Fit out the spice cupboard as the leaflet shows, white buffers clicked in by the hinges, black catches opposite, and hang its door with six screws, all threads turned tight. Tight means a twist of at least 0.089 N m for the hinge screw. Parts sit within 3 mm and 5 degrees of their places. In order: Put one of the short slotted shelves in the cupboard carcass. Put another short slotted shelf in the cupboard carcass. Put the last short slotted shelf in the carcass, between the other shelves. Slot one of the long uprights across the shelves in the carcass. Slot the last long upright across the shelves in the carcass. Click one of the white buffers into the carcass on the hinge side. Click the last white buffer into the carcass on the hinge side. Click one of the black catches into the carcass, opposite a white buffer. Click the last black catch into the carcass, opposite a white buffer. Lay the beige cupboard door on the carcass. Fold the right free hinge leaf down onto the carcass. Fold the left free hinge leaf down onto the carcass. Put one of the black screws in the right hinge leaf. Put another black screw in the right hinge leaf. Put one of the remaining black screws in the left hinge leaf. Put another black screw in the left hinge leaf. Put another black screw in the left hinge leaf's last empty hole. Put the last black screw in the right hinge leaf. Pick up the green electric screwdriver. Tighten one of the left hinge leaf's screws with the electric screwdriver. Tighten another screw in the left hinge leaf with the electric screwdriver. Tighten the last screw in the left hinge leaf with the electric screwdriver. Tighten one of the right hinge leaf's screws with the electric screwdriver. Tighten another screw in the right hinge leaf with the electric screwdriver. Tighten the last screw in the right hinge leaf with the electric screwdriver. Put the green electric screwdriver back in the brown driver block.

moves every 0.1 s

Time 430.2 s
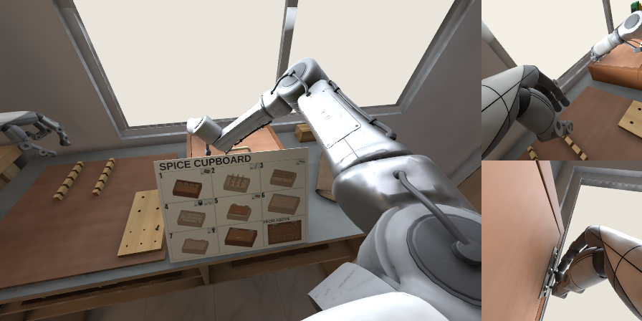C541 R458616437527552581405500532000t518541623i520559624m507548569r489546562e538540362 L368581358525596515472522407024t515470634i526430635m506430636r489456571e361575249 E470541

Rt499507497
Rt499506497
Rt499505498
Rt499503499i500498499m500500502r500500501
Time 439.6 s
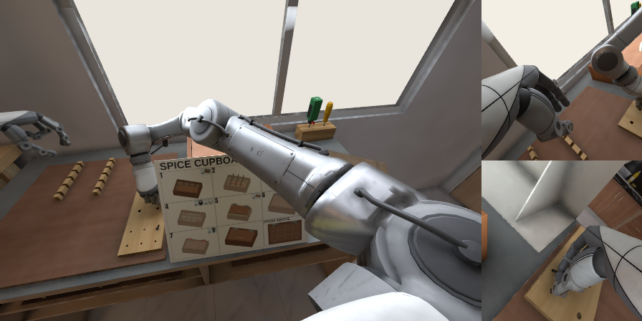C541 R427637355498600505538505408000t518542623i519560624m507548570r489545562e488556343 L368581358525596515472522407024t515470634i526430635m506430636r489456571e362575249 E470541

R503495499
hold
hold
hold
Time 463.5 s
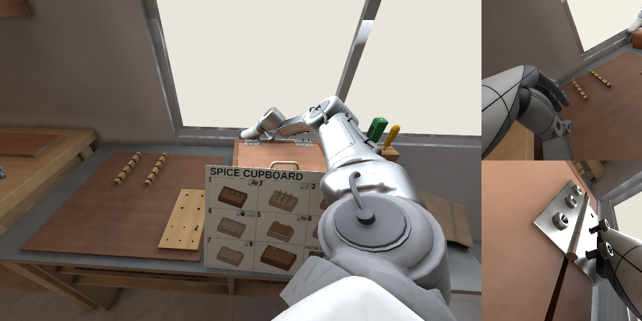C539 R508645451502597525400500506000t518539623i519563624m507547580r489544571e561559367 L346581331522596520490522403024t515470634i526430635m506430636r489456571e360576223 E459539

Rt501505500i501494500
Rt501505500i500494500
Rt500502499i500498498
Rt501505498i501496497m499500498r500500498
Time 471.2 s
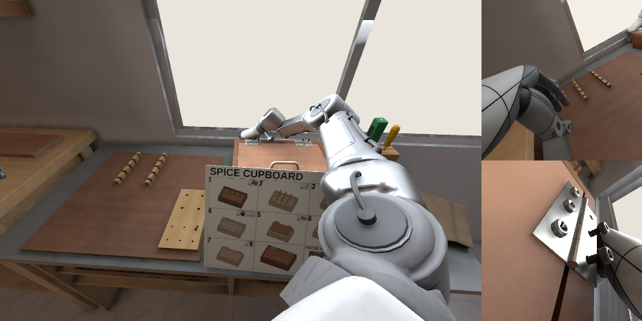C539 R508645451502598522401500510000t518541622i519558623m507547574r489544565e561559367 L346581331522596520490522403024t515470634i526430635m506430636r489456571e360576223 E459539

R500499495488504501500t500504499m500501497
R499499495488504502500t500505499r500501499
R500499496490503502500t501506498i501496498r500501499
R500500496492502501500t500505498m500500499
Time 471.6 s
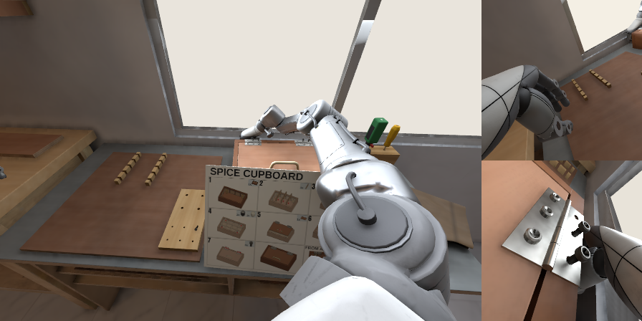C539 R508645449501600506401500515000t518541623i519559624m507548571r489545563e555563368 L346581331522596520490522403024t515470634i526430635m506430636r489456571e360576223 E459539

R500500496t500505498r500501499
R500500497498501500500t500505498
hold
hold
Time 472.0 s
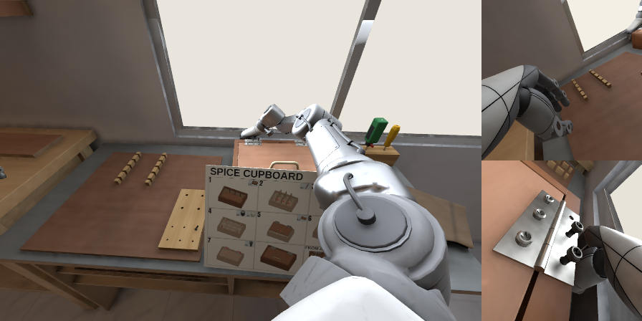C539 R508645449500600501401500516000t518541622i520558623m507548570r489546562e553565368 L346581331522596520490522403024t515470634i526430635m506430636r489456571e360576223 E459539

hold
R500499497
R500498497
R500497498
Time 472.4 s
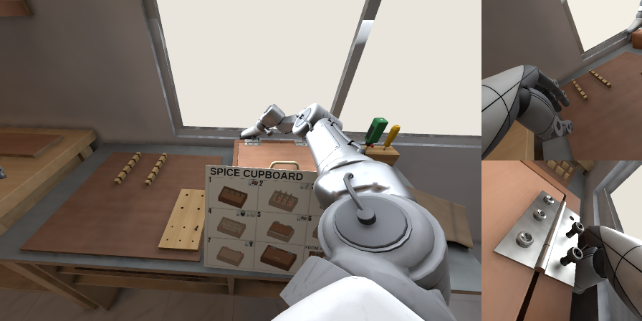C539 R508645448500600501401500516000t518541622i520558623m507548570r489546562e553565368 L346581331522596520490522403024t515470634i526430635m506430636r489456571e360576223 E459539

R500496498t500504498i500498499
R500495497i500498500m500500501r500499501
R500494497m500500502r500499502
R500494498t500502499
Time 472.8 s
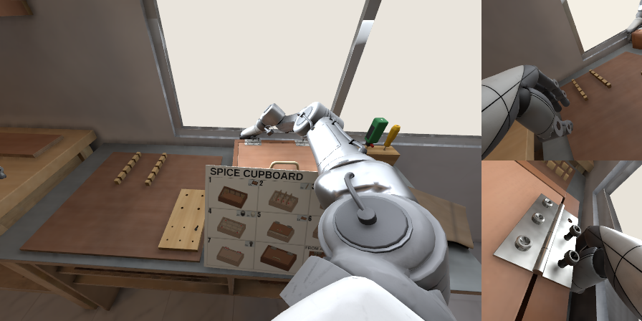C539 R508644448500600501401500516000t519543621i519558624m507548571r489545563e554563368 L346581331522596520490522403024t515470634i526430635m506430636r489456571e360576222 E459539

Rt500501500i501497498m500500502
Rr500500501
hold
Rt500502500i500497499
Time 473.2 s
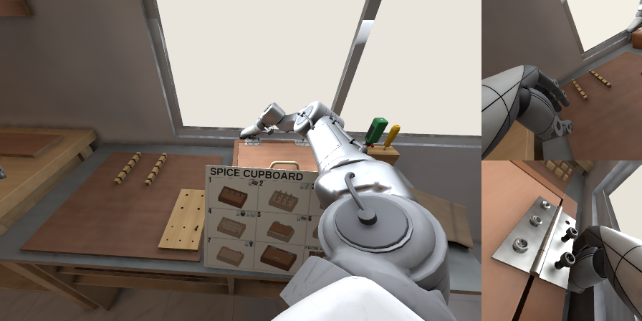C539 R508643448500600501401500516000t519543621i520557623m507547573r489545564e554563368 L346581331522596520490522403024t515470634i526430635m506430636r489456571e360576222 E459539

Rm500500499r500500499
Rt500503499i500496498m500500498r500501498
Rt500501500i500498499
R501496497r500501500
R501488497t500499500i500501500m500500502r500500502
R500478498t499495500i499506500m500501504r500499505
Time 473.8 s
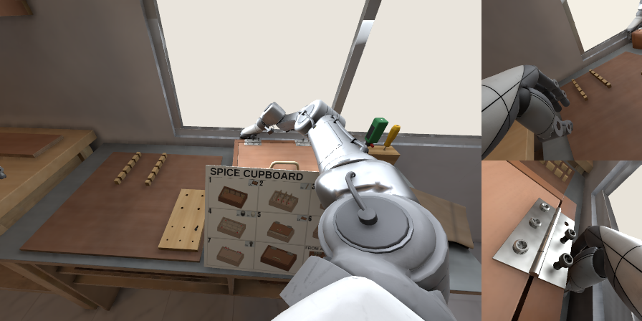C539 R508642448500600501401500516000t518543622i520557623m507547571r489546564e555561368 L346581331522596520490522403024t515470634i526430635m506430636r489456571e360576222 E459539

R500473499500499500500t499492500i499509500m500500504r500499506
R499472500500497500500t499493501r500499505
R500474501500496500500m500500502r500499504
R499477502500496500500m500500502
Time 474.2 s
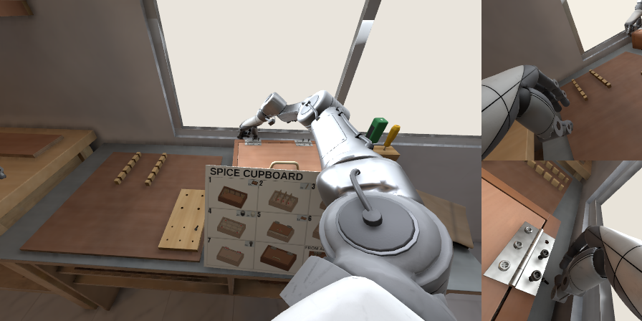C539 R508631449500600502401500513005t517536622i519566623m507548575r489544570e555556369 L346581331522596520490522403024t515470634i526430635m506430636r489456571e360576222 E459539

R500485500m500500502
Rm500500502
Rm500500502
Rm500500502
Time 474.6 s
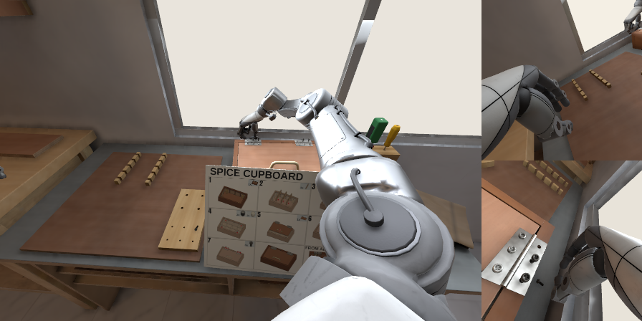C539 R508628450500600502401500511005t517535622i519566623m507547579r489544571e554555369 L346581331522596520490522403024t515470634i526430635m506430636r489456571e360576222 E459539

hold
Rm499500502
R500499497500501500500
R500505494499506500500m500500501
R500511491497511500500
R501516490497510501500
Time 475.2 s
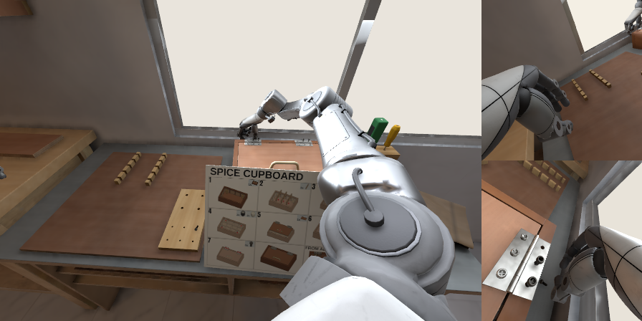C539 R508630448500600499402501519005t517535622i519566623m507547580r489544571e557553368 L346581331522596520490522403024t515470634i526430635m506430636r489456571e360576222 E459539

R501518492499506501500
R500521495500503500500
R499522497
R500520498
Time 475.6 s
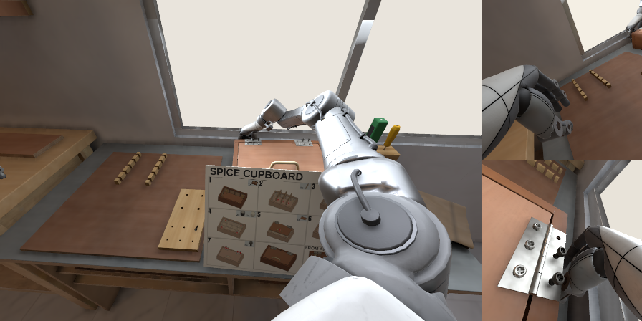C539 R508639447500600498403500525005t517535622i519566623m507547580r489544571e558557368 L346581331522596520490522403024t515470634i526430635m506430636r489456571e360576222 E459539

R500516498
R500510499
R500507498
R500502498
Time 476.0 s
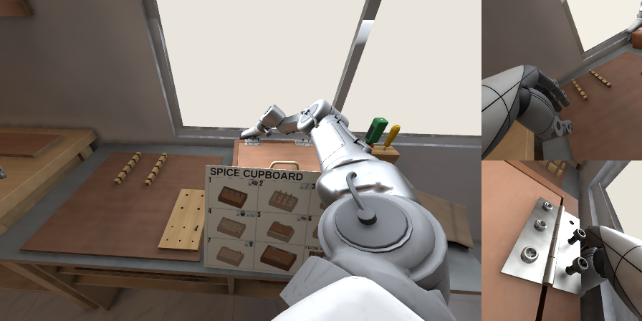C539 R508645447500600498403500525005t517535622i519566623m507547580r489544571e556562368 L346581331522596520490522403024t515470634i526430635m506430636r489456571e360576222 E459539

hold
hold
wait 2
Rt501504500i500497500
Rt501505500i500496500
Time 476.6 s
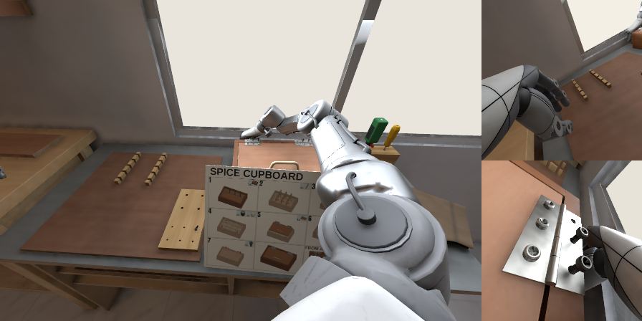C539 R508645447500600498403500525003t517537623i519565624m507547580r489544571e556562368 L346581331522596520490522403024t515470634i526430635m506430636r489456571e360576222 E459539

Rt501505500i500496500
Rt501505500i501495500
Rt501505500i501495500
Rt501505500i501495500
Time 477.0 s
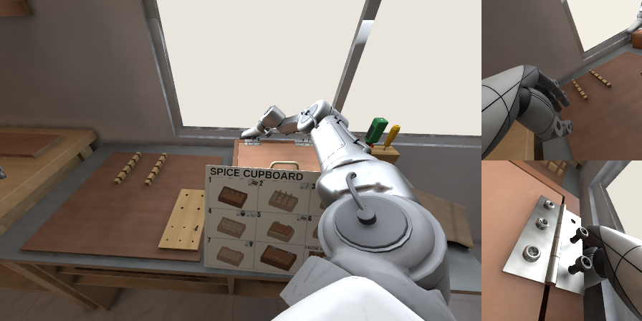C539 R508645447500600498403500525000t518542623i519561624m507547580r489544571e556562368 L346581331522596520490522403024t515470634i526430635m506430636r489456571e360576222 E459539

Rt500502499i500498499
Rt500505497i500496497m500500497r500500497
hold
Rt501507498i501494498m500500496r500500497
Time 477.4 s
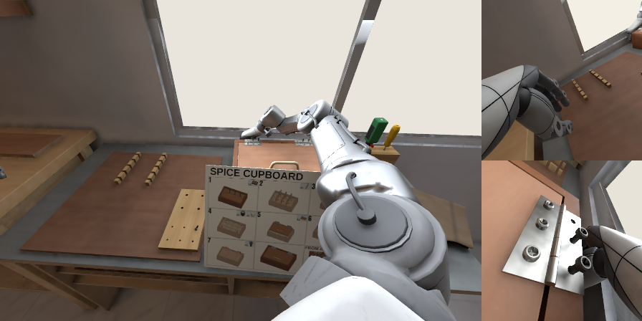C539 R508645447500600498403500525000t518542622i519561624m507547578r489544569e556562368 L346581331522596520490522403024t515470634i526430635m506430636r489456571e360576222 E459539

Rt501507498m500500497r500500497
Rm500500497r500500497
Rt501506498m500500497r500500497
Ri501494497m500500497r500501497
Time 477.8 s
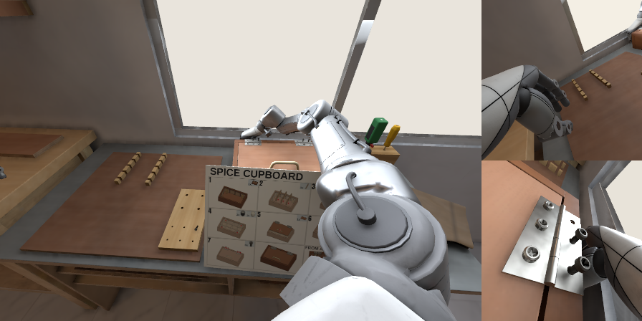C539 R508645447500600498403500525000t518542623i519560624m507547574r489544565e556562368 L346581331522596520490522403024t515470634i526430635m506430636r489456571e360576223 E459539

hold
Rm500500497r500501498
hold
hold
R500499498m500501499r500501499
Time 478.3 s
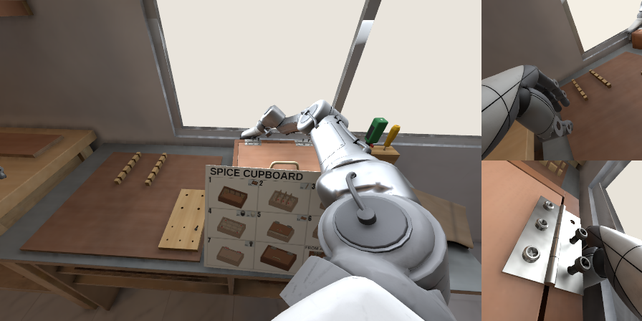C539 R508645447500600498403500525000t518542623i519560624m507547570r489545563e556562368 L346581331522596520490522403024t515470634i526430635m506430636r489456571e360576223 E459539

R500498498
R500497498
R500496498
R500494498
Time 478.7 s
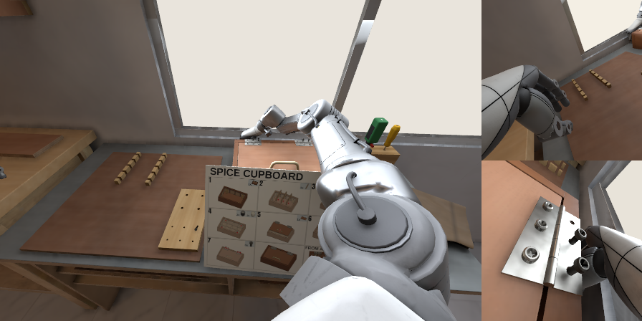C539 R508645447500600498403500525000t518542623i519560624m507548570r489546562e556562368 L346581331522596520490522403024t515470634i526430635m506430636r489456571e360576222 E459539

R500494498
hold
R500497498
hold
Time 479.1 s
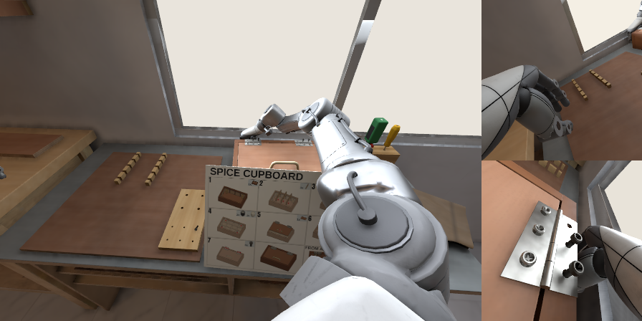C539 R508643447500600498403500525000t518542623i519560624m507548570r489546562e557561368 L346581331522596520490522403024t515470634i526430635m506430636r489456571e360576222 E459539

hold
hold
R500486498
R500474498
R500463498
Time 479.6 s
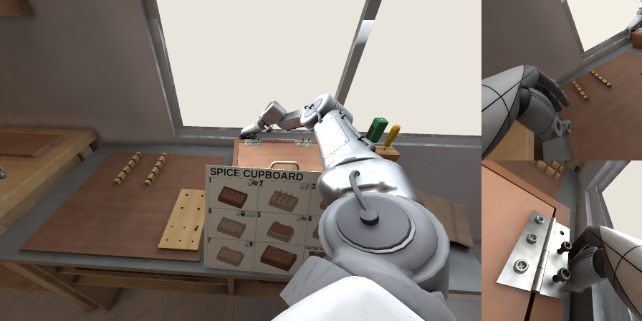C539 R508639447500600498403500525000t518542623i519560624m507548570r489546562e558557368 L346581331522596520490522403024t515470634i526430635m506430636r489456571e360576222 E459539

R500460497e503474500
R500459498e501474500 Le501500503
R500460498
R501461497500498500500
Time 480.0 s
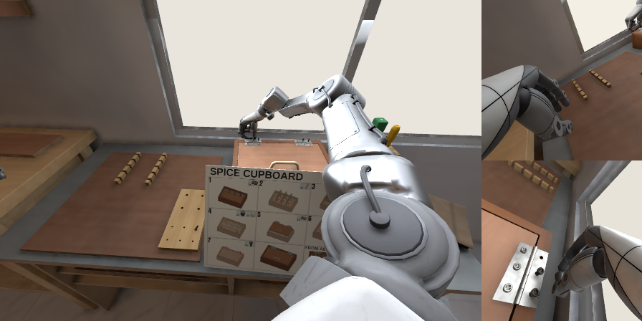C539 R508623447500600498403500525000t518542623i519560624m507548570r489546562e561545367 L346581331522596520490522403024t515470634i526430635m506430636r489456571e360576222 E459539

R501463495500495500500
R501470490500489500500
R501479486500484500500
R502487484500481500500
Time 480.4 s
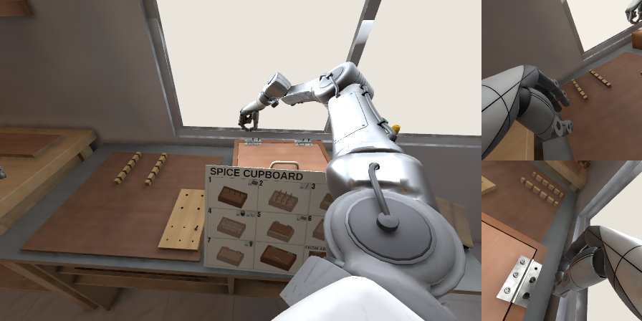C539 R509611444500600499401500511000t518542623i519560624m507548570r489546562e562539366 L346581331522596520490522403024t515470634i526430635m506430636r489456571e360576223 E459539

R502491485501481500500
R501493485500481500500
R501494485500480500500
R501497485500480500500
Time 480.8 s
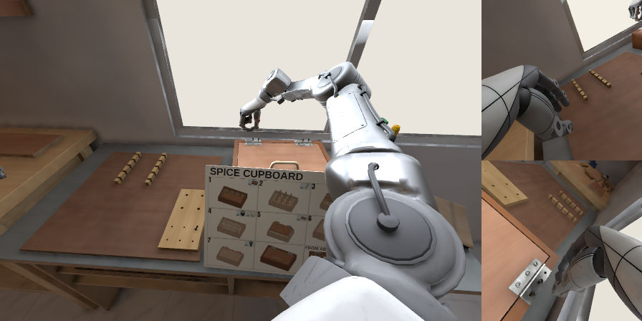C539 R509608438500600500401500483000t518542623i519560624m507548570r489546562e561540367 L346581331522596520490522403024t515470634i526430635m506430636r489456571e360576222 E459539

R501498485500481500500
R500499485500481500500
R500499485499481500500
R501500486499481500500
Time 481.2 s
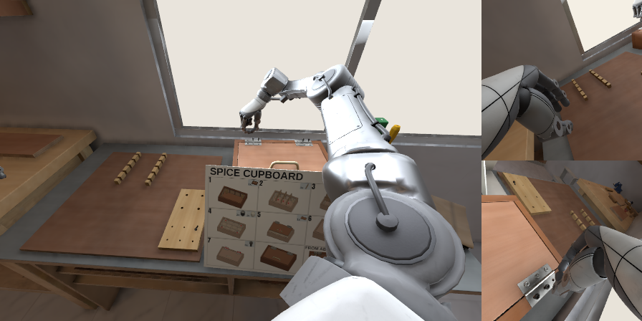C539 R510608433500600501410500457000t518542623i519560624m507548570r489546562e557541368 L346581331522596520490522403024t515470634i526430635m506430636r489456571e360576222 E459539

R501500486500480500500
R501500486500480499500
R500499485500481499500
R500499485500481500500
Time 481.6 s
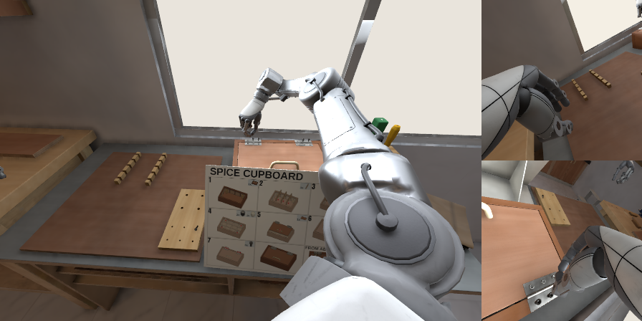C539 R510609428500600501425500433000t518542623i519560624m507548570r489546562e553543369 L346581331522596520490522403024t515470634i526430635m506430636r489456571e360576222 E459539

R501499485499481500500
R501500485499481499500
R500500486500481499500e485500502
R500499486500481500500e486495501
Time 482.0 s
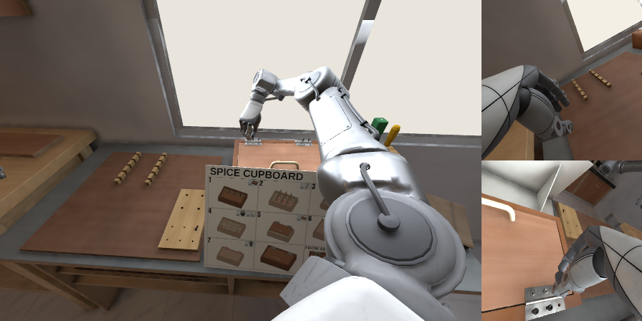C539 R510609423500600500446500416000t518542623i519560624m507548570r489546562e550542369 L346581331522596520490522403024t515470634i526430635m506430636r489456571e360576222 E459539

R500499485500480500500e488497501
R501499485500481500500
R501500485500481499500
R501499486500481499500
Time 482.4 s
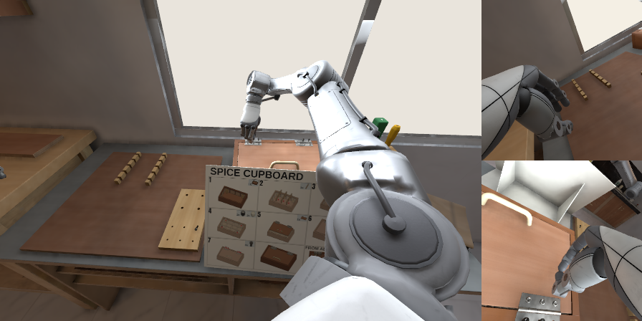C539 R511609418499600500472500404000t518542623i519560624m507548570r489546562e549538369 L346581331522596520490522403024t515470634i526430635m506430636r489456571e360576222 E459539

R500499486500481499500
R500499486500481500500
R501500486500481500500
R501506487499482500500
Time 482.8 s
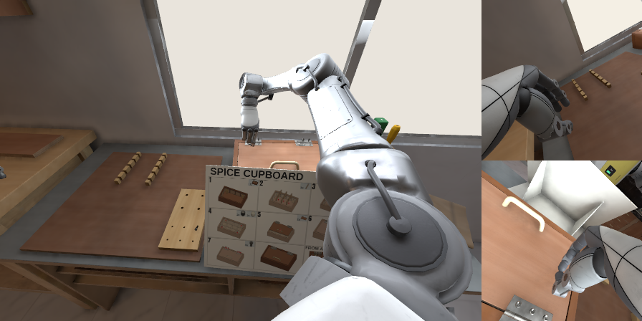C539 R511610413500600501499501400000t518542623i519560624m507548570r489546562e548535369 L346581331522596520490522403024t515470634i526430635m506430636r489456571e360576222 E459539

R501511489499484500500
R500515492500490499500
R500515495
R500509497500499500500
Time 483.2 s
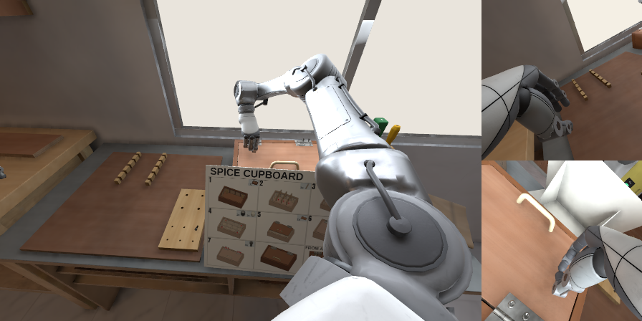C539 R511616410500600500515500401000t518542623i519560624m507548570r489546562e547536369 L346581331522596520490522403024t515470634i526430635m506430636r489456571e360576222 E459539

hold
hold
hold
R500501498
R500503499
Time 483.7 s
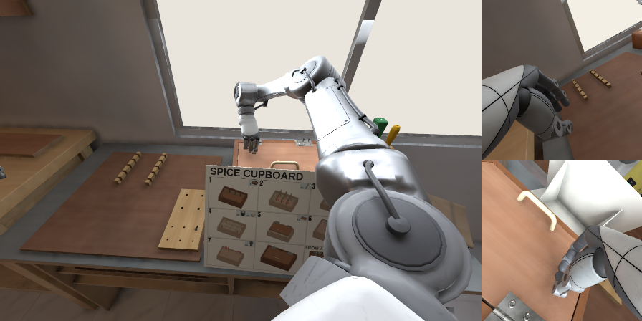C539 R511617410500600500515500401000t518542623i519560624m507548570r489546562e546537369 L346581331522596520490522403024t515470634i526430635m506430636r489456571e360576222 E459539

R500504499
R501503499
R501502498
hold
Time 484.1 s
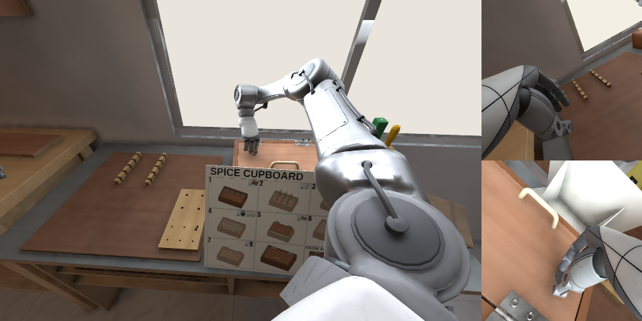C539 R511619410500600500515500401000t518542623i519560624m507548570r489546562e546538369 L346581331522596520490522403024t515470634i526430635m506430636r489456571e360576222 E459539

hold
hold
hold
R500500498
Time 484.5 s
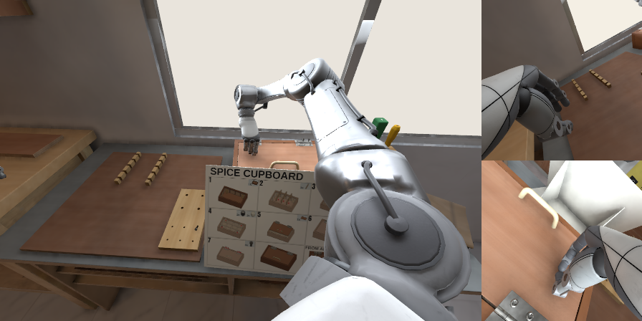C539 R511619410500600500515500401000t518542623i519560624m507548570r489546562e546538369 L346581331522596520490522403024t515470634i526430635m506430636r489456571e360576222 E459539

hold
hold
Rt501505499i501496498
Rt500502499i500498499
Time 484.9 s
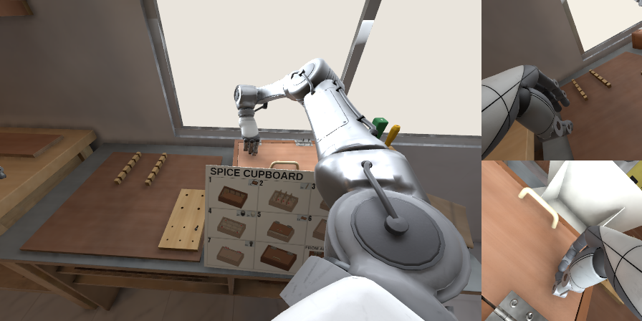C539 R511619410500600500515500401000t518542623i519560624m507548570r489546562e546538369 L346581331522596520490522403024t515470634i526430635m506430636r489456571e360576223 E459539

Rt500499500i500501500
hold
Rt500499500i500502500
Rt500498500
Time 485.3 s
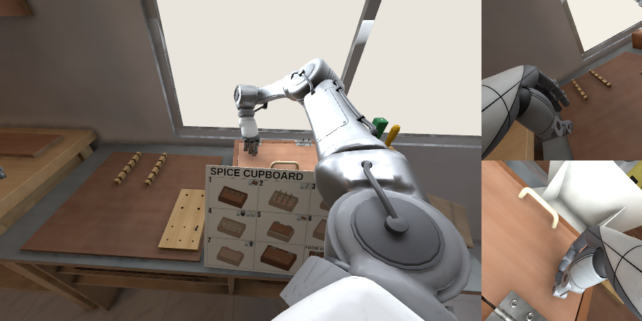C539 R511619410500600500515500401000t518541623i519561624m507548570r489546562e546538369 L346581331522596520490522403024t515470634i526430635m506430636r489456571e360576223 E459539

Rt499496500i499504500
Rt499492500i499506500m500499503r500499503
Rm500499506r500499505
Rt500496500m499500507r500498507
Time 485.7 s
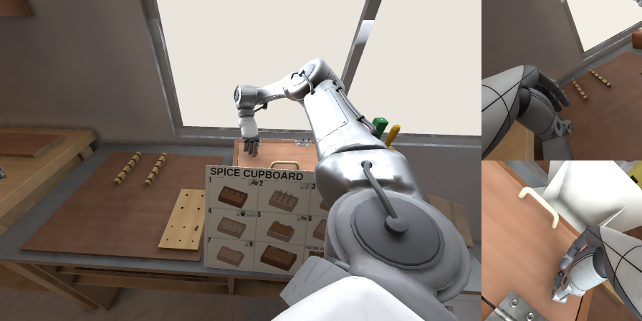C539 R511619410500600500515500401007t517535623i518567624m507547573r489545565e546538369 L346581331522596520490522403024t515470634i526430635m506430636r489456571e360576222 E459539

Rm499500506
Rm500500502r500499504
Ri500499500m500500502
Rt500501500m500500502
Rr500500501
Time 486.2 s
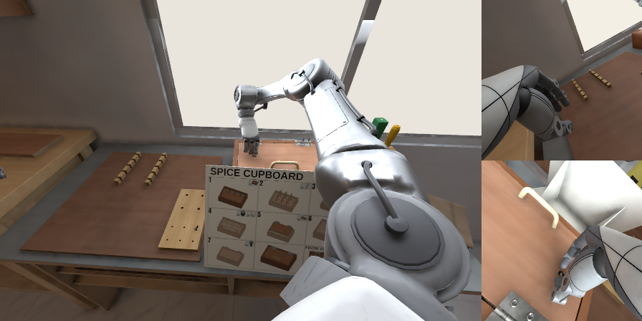C539 R511619410500600500515500401007t517534623i518568624m507547579r489543571e546538369 L346581331522596520490522403024t515470634i526430635m506430636r489456571e360576222 E459539

Rm500500502
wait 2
R499488497500499500500
R495477495500498500500e495487498
R485474488500494500500
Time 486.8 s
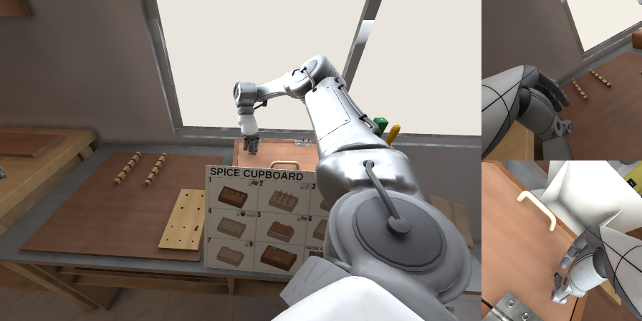C539 R510615409500600500516500401007t517534623i518568624m507547580r489543571e546535368 L346581331522596520490522403024t515470634i526430635m506430636r489456571e360576222 E459539

R474478481500490499500
R465484476499487499500
R461487473499485499500
R458489470499484499500
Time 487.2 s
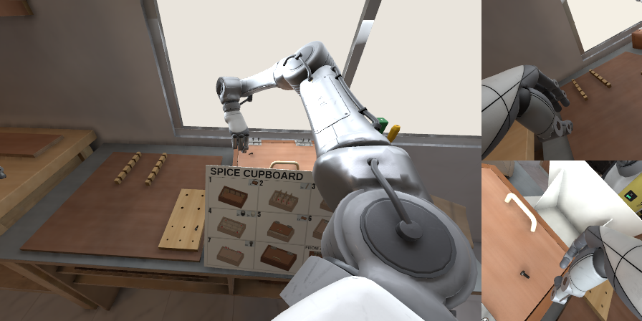C539 R497608401501600499533499406007t517534623i518568624m507547580r489543571e540529368 L346581331522596520490522403024t515470634i526430635m506430636r489456571e360576223 E459539

R456488468499483499500
R455489466498482499500e460492496
R455491464498482499500
R458494462499482499500
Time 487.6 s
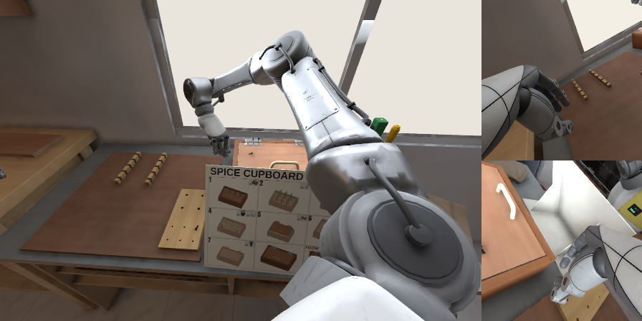C539 R479604388503600498556497417007t517534623i518568624m507547580r489543571e527524366 L346581331522596520490522403024t515470634i526430635m506430636r489456571e360576223 E459539

R461497460499482499500
R465501457499482499500
R468504454498482499500e464499491
R473508452498482499500e465499490
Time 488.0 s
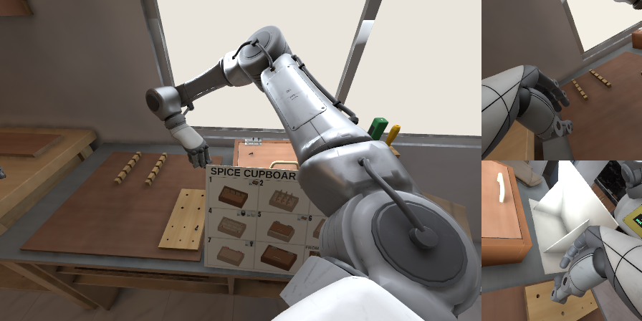C539 R464604370505600498575495434007t517534623i518568624m507547580r489544571e513522363 L346581331522596520490522403024t515470634i526430635m506430636r489456571e360576223 E459539

R477511450498483499500e467502490
R481514450499484500500e469504490
R485517451499485500500
R490519454498486500500
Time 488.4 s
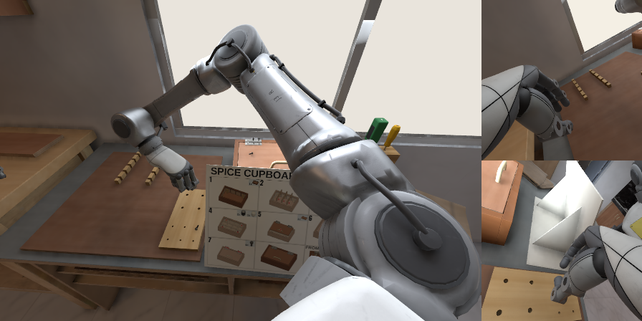C539 R456610350507600498589493454007t517534623i518568624m507547580r489543571e501522359 L346581331522596520490522403024t515470634i526430635m506430636r489456571e360576223 E459539

R495521459498488500500
R501523467499491500500
R505524475499493500500
R509523484499495500500
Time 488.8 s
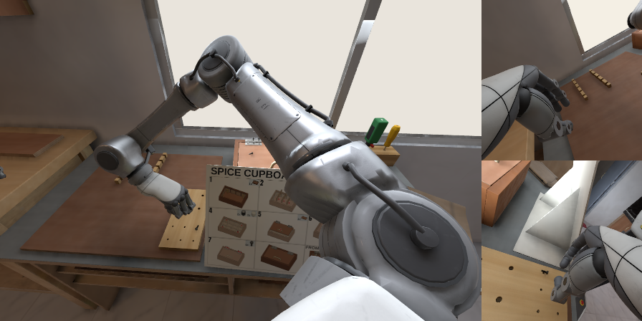C539 R455620336508600498594492468007t517534623i518568624m507547580r489543571e494526357 L346581331522596520490522403024t515470634i526430635m506430636r489456571e360576223 E459539

R511521490
R513520495500499500500
R514519498
R514517499e502509503
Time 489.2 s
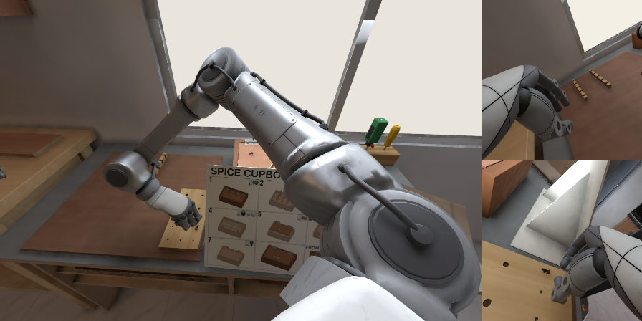C539 R459629333508600498595491470007t517534623i518568624m507547580r489543571e494531358 L346581331522596520490522403024t515470634i526430635m506430636r489456571e360576223 E459539

R512515500e501508502
R507508500
hold
hold
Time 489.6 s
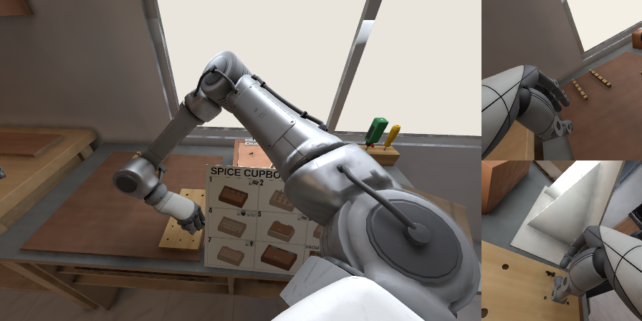C539 R462633333508600498595491470007t517534623i518568624m507547580r489544571e494532359 L346581331522596520490522403024t515470634i526430635m506430636r489456571e360576223 E459539

hold
hold
R502500500
hold
R502500501
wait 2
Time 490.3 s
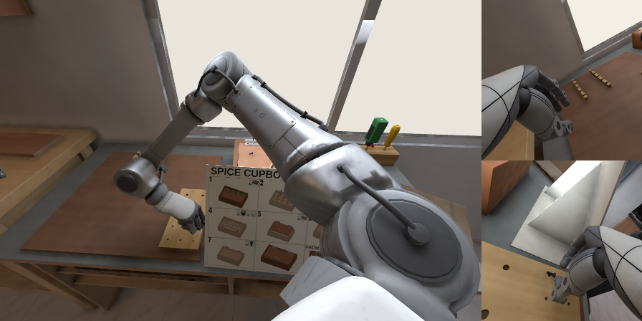C539 R462633334508600498595491470007t517534623i518568624m507547580r489544571e494533359 L346581331522596520490522403024t515470634i526430635m506430636r489456571e360576223 E459539

hold
R503504499
R505508500
R505509500
